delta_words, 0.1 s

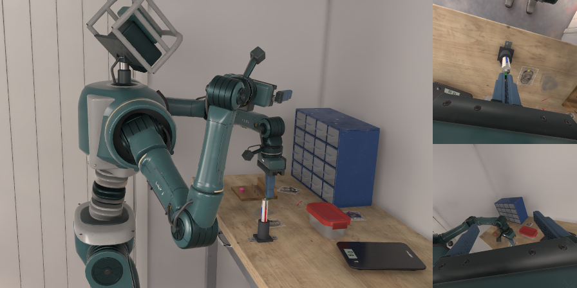R 119 175 1226, 45 7 89, 88 15 -46, 110. L 181 543 1529, 2 100 2, -26 -1 96, 3. Base. Camera 1576, 1 25 97, 100 -3 0

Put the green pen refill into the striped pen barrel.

R right 0 L down 5 tipaway 0 close 3 B500500500
